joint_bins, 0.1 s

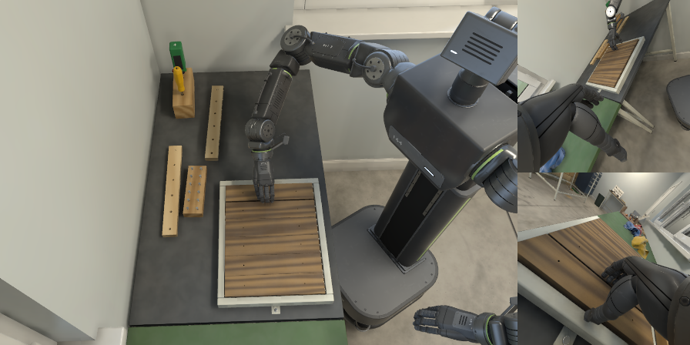R joints 27 72 -57 109 97 -36 -45, 404 -246 829, 0 10 -99, 47 88 9, 62, tips 14 2 105, 18 78 106, 4 75 105, -10 78 102, -22 72 92. L joints 116 108 -113 128 109 -67 -43, 331 341 1018, 0 0 -100, -50 87 0, 81, tips 13 10 103, 18 -89 104, 3 -90 105, -11 -90 102, -24 -88 86. Torso joints 746. Base. Camera 792 322 1993, -28 -46 -84, -85 53 0

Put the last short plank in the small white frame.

130 132 130 133 129 126 132 208 128 128 128 128 128 128 128 128 128 128 128 128 128 128 128 128 128 128 128 128 128 128 255 128 128 128 128 128 128 128 128 128 128 128 128 128 128 128 128 128 128 128
